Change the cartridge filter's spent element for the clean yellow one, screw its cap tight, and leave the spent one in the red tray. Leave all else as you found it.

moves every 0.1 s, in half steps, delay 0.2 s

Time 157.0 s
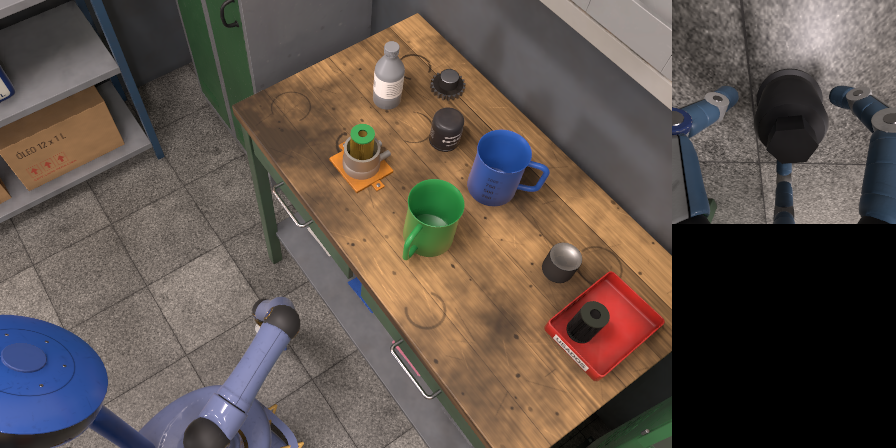C560 R443999440500600500400500491095t500445647i548528647m452528647e465893403

R494504496t500505500i495497500m505497500
R494506495t500517498i479488497m521488497
R494506496t500502500i496498500m504498500
Rt500496500i504502500m496502500
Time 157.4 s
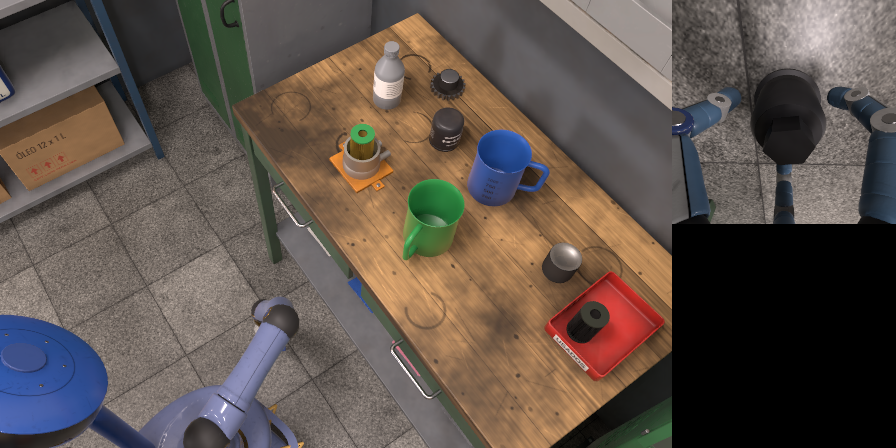C560 R443999439500600500400500492087t500448647i545526647m455526647e464893403

R500500498t500492501i509506501m491506501
Rt500504500i497498500m503498500
Rt500512500i490494500m510494500
R500500500t500512500i490494500
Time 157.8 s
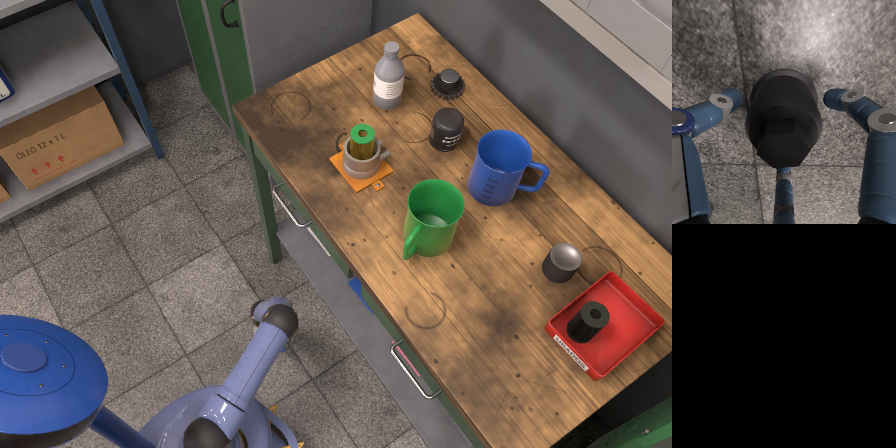C560 R442999439500600500400500491084t500450647i544525647m456525647e464894404

Rt500501500i498499500m501499500
Rt500509498i487493497m513493497
Rt500524493i470483488m531483488
Rt500536485i457476475m544475475
Ri457476475
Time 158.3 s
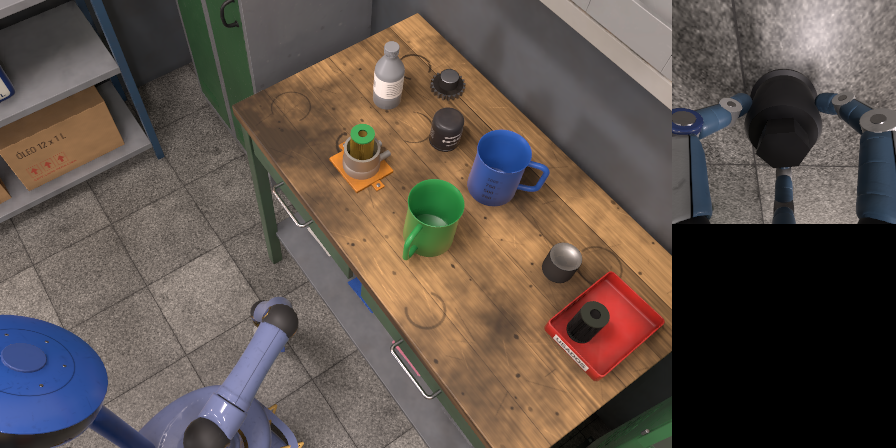C560 R442999439500600500400500491065t500459646i535520646m464520646e464894404

R500496500
R500480500
R500460500m543475475
R500436500500498500500
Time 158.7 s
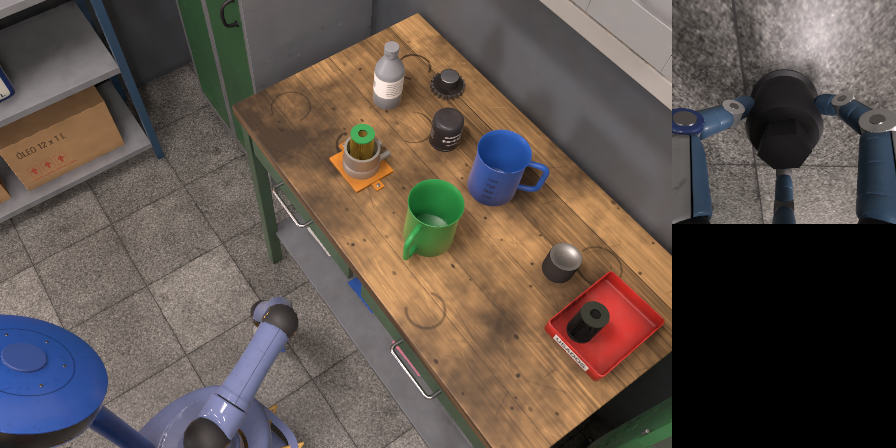C560 R442999439500600500400500491063t500461645i534520646m465520646e464892403

R498418500500496500500
R498404498500490500500
R500394496498486500500
R500390496498482500500e525424458
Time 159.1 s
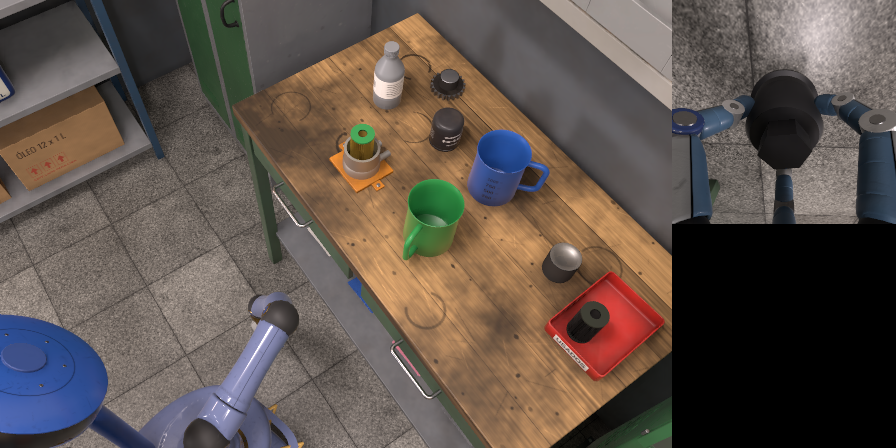C560 R442999439501600501401501488063t500461645i534520646m465520646e465878400

R498388496498480502500
R500386494498480502500
R498386494498480500500
R498388496498480500500
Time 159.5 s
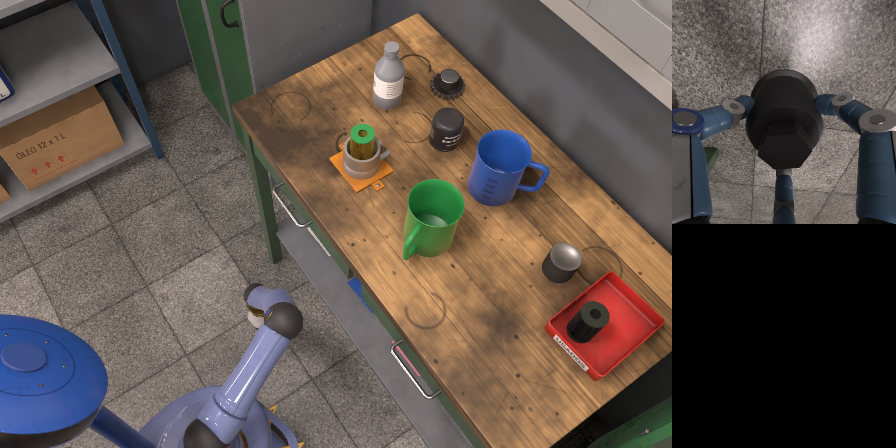C560 R442985437500600500403500474063t500461645i534520646m465520646e469861390

R498388496498480502500
R500388494498480502500
R500388494498480500500e504450446
R498386496498480500500e502454446
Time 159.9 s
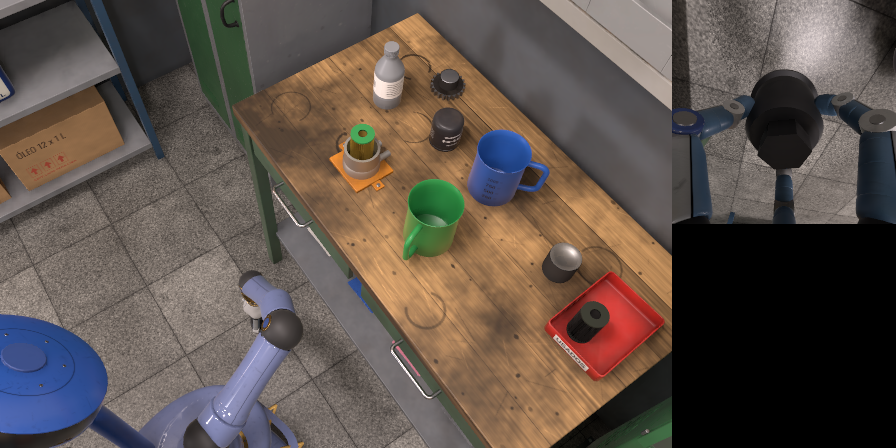C560 R441961436500600500408500460063t500461645i534520646m465520646e469847379

R498386496500480500500e496456448
R498386496500480502500
R498388496498480502500
R500386496498480500500
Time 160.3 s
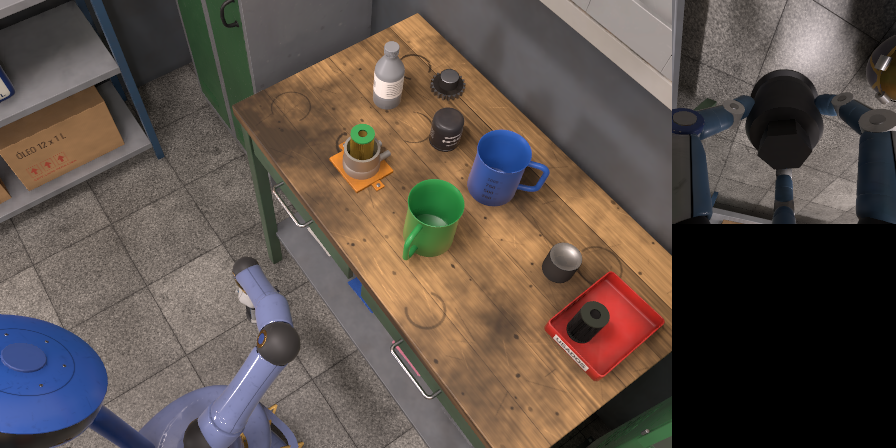C560 R441937435500600501415501447063t500461645i534520646m465520646e468837367

R500386494498480500500
R498386494498480500500
R498390496498482502500t500532487m544476475
R500410498498486502500e495490482
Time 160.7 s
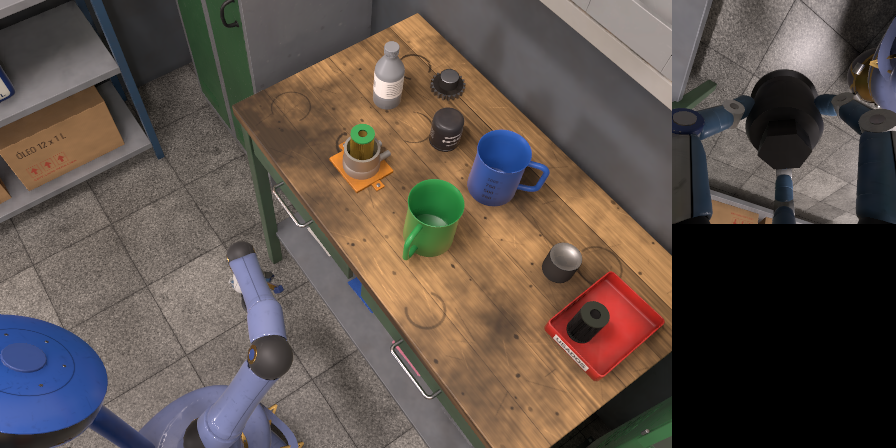C560 R441916434501600501422501437063t500461645i534520646m465520646e466831360

R500436498498488500500e497496490
R500466498
hold
hold
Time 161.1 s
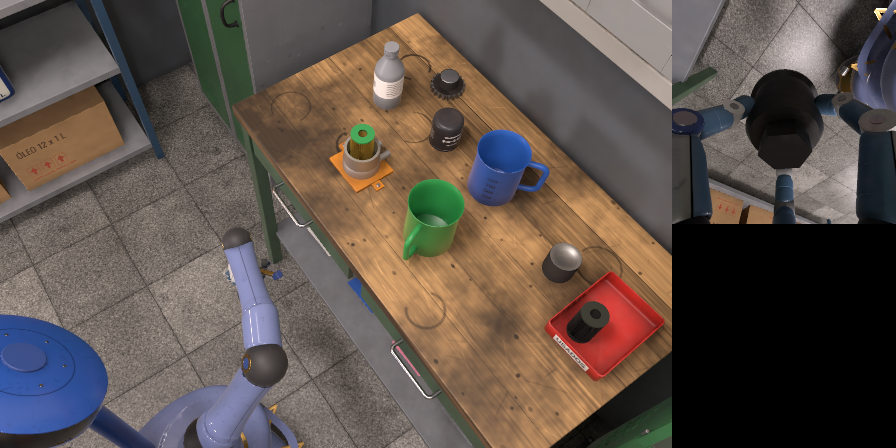C560 R440899433500600500429500429063t500461645i535520646m465521646e463828355

hold
R500496500
R500492500e502494500
R500486500e502488500
R500480500e500480500
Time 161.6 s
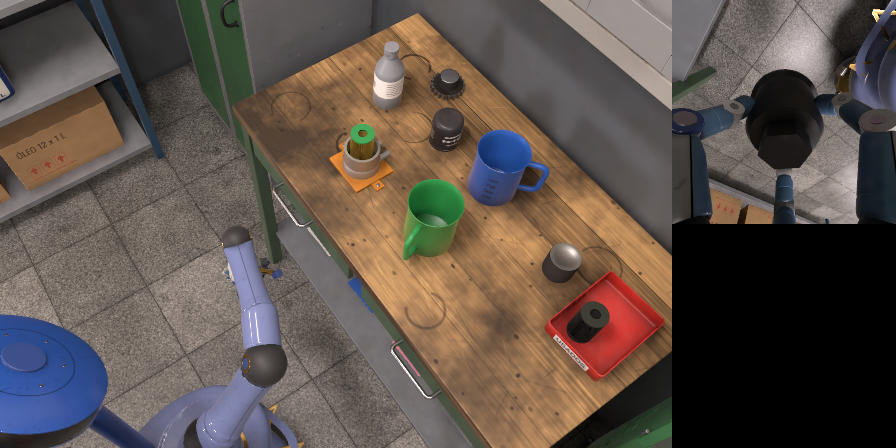C560 R440898433500600500429500429063t500461645i535520646m465521646e463827355

R500474500e500474500
R500468500i457477475e500466500
R500462500e500460500
R500456500e500458498
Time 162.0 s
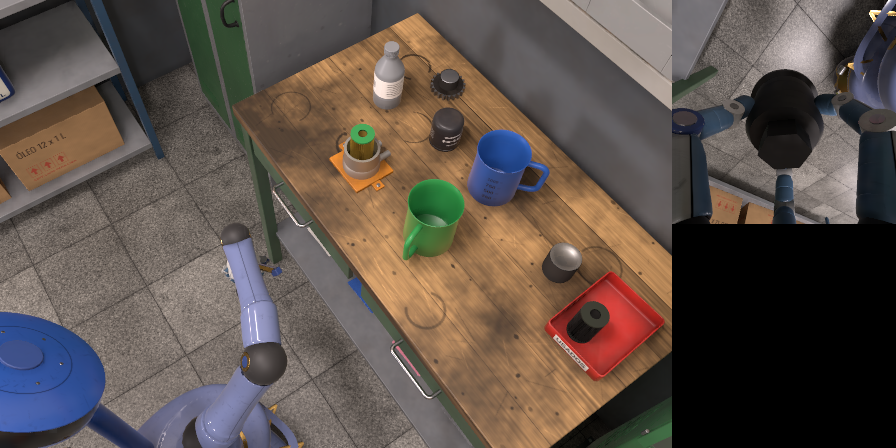C560 R440894433500600500429500429063t500461645i535520646m465521646e463824355

R500448500e498456498
R500446500e498456498
R500452500e500458498
R500458500e500458500
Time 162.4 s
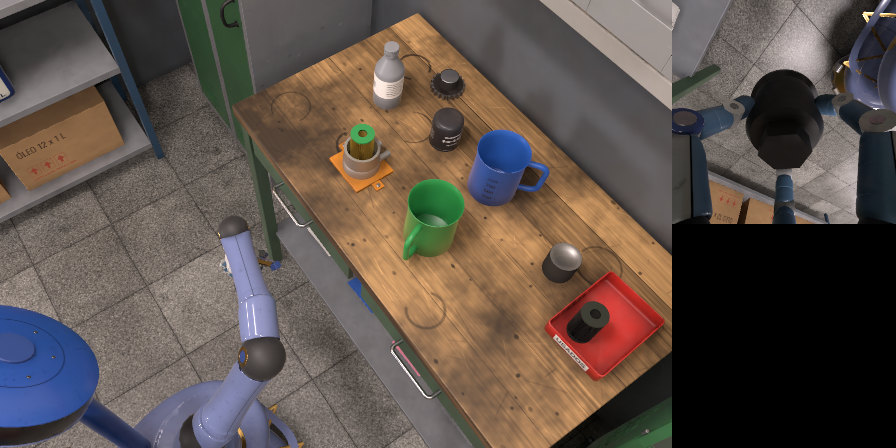C560 R440883433500600500429500429063t500461645i534520646m465521646e463813355

R500456500e500458500
R500456500e500458498
R500456500e500458498
R500460500e500458500
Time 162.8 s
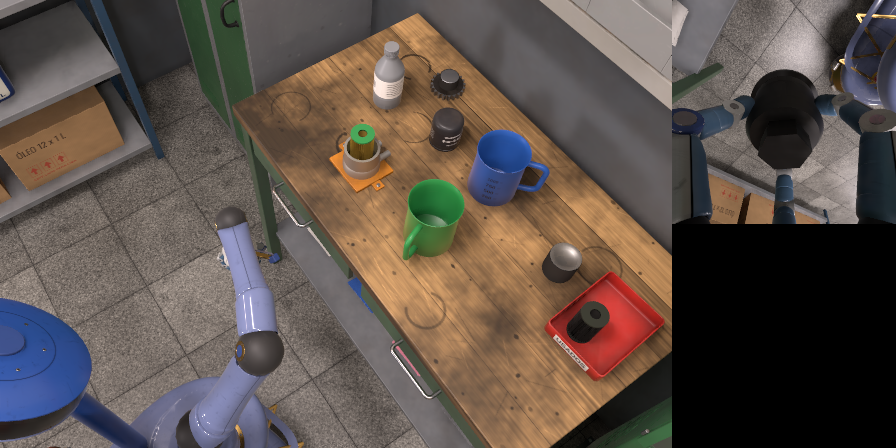C560 R440874433500600500429500429063t500461645i534520646m465521646e463804355

R500458500e500458500
R500458500e502458498
R500456500e500458498
R500458500e500458498
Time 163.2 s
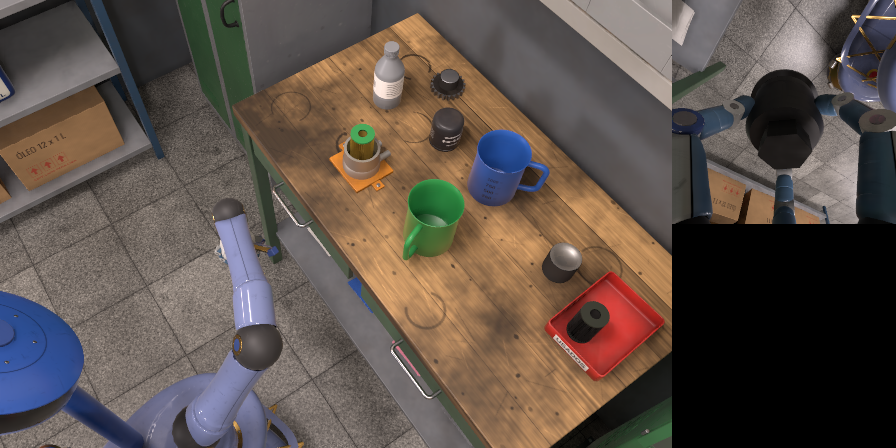C560 R440865433500600500429500429063t500461645i534520646m465521646e463795355

R500458500e500458498
R500456500e500458498
R500456500e500458498
R500458500e502458498
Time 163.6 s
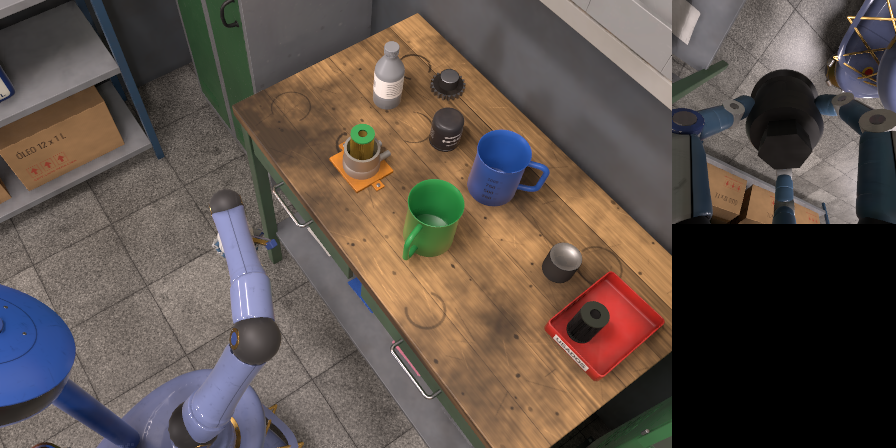C560 R440856433500600500429500429063t500461645i534520646m465521646e463786355

R500460500e502458500
R500456500e500458498
R500456500e500458498
R500458500e500458498
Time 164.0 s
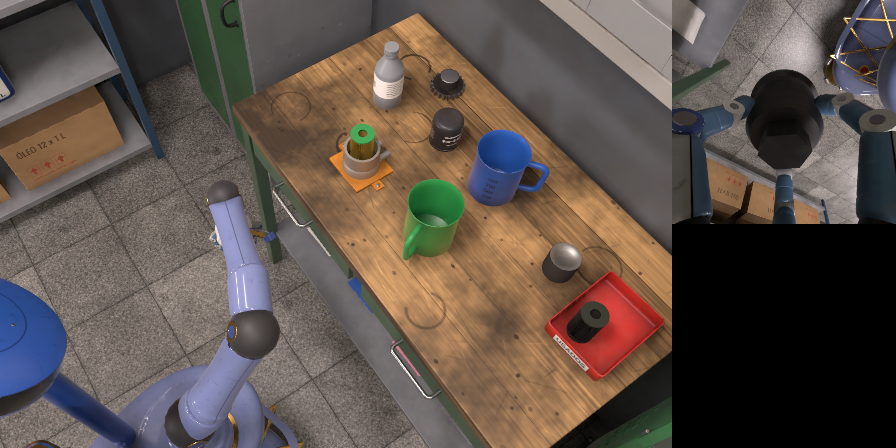C560 R440847433500600500429500429063t500461645i534520646m465521646e463776355

R500460500e502458498
R500456500e500458498
R500456500e500458498
R500460500e502458498
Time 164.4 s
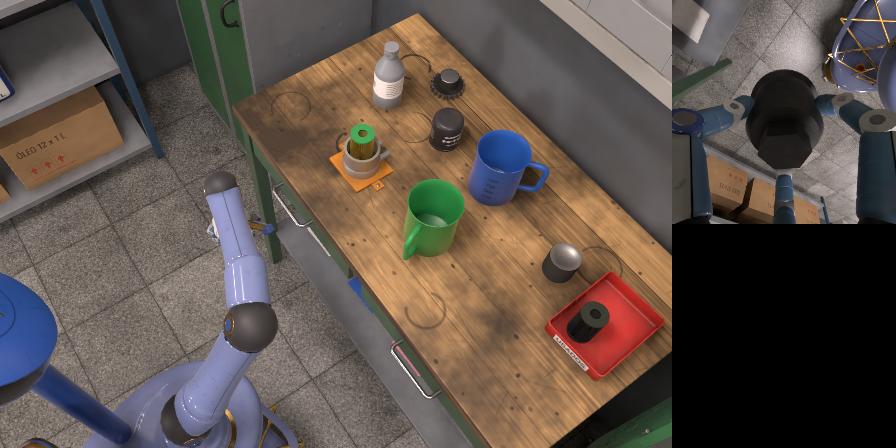C560 R440838433500600500429500429063t500461645i534520646m465521646e463767355

R500458500i457477475m544477474e502458498
R500454500e500458498
R500454500e500458498
R500456500e500458498
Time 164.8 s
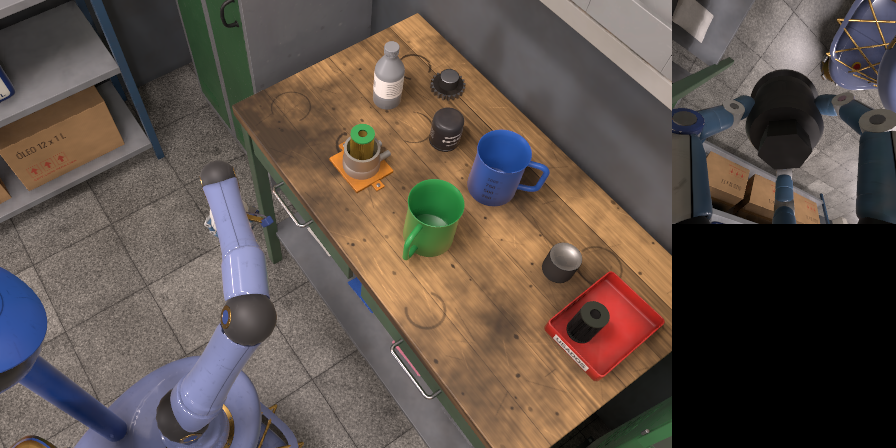C560 R440829433500600500429500429063t500462645i534520646m465521646e463759355

R500458498e500458498
R500460500e500458498
R500458500e500458500
R500458500e502458500
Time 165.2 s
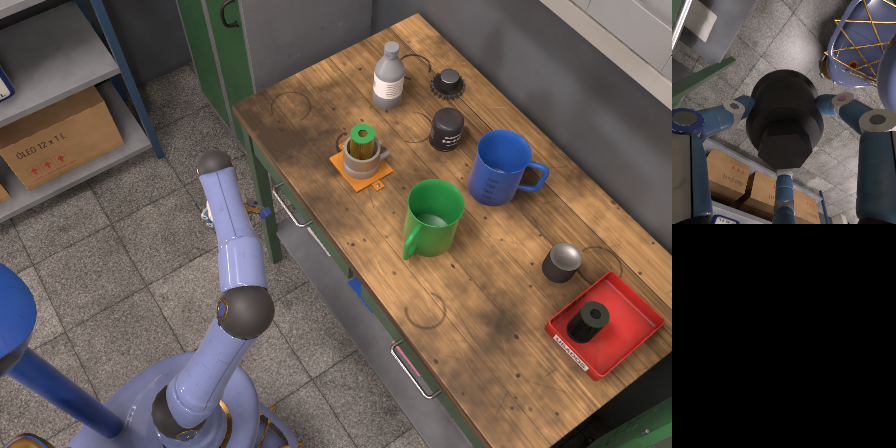C560 R440820433500600500429500429063t500462645i534520646m465521646e463749355

R500456500e502458498
R500456500e500458498
R500458500e500458498
R500458500e500458498
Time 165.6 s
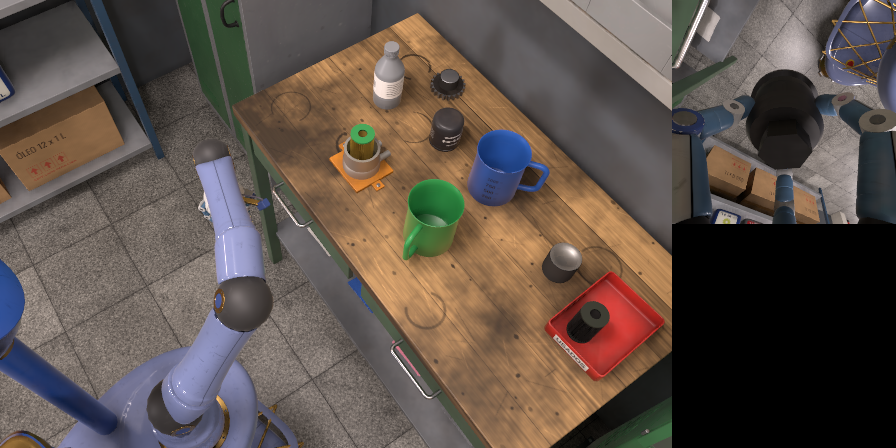C560 R440812433500600500429500429063t500462645i534520646m465521646e463743355

R500460500e502458500
R500466500e502458500
R500472500e502464500
R498478500e502476500
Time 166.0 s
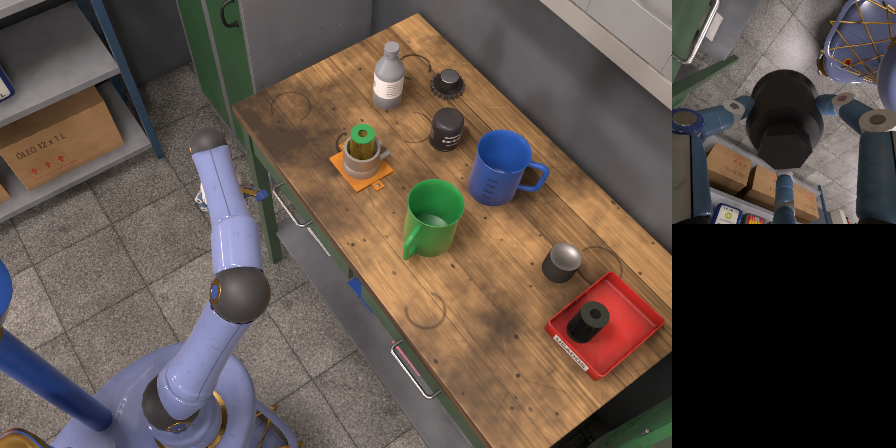C560 R440802433500600500429500429063t500462645i534520646m465521646e463731355

R498486500e502486498
R500492500
hold
hold
